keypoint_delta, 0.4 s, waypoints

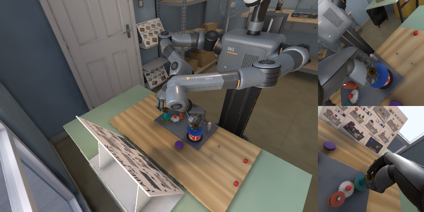R 2 556 650, 1 100 1, -82 1 -58, 19, tips 16 29 123, 25 65 125, 6 65 124, -14 43 56. L 137 551 514, 0 100 0, -84 0 -54, 21, tips 17 -28 124, 25 -66 126, 6 -64 125, -14 -43 56. Base. Camera 662, -4 64 77, 100 6 0

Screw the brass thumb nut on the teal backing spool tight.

R501499498501501483497500518t500500500i500501500m500500499r500499500 L501501499507500482492500518t500505500i501496499m500495500r500500502 B500500500
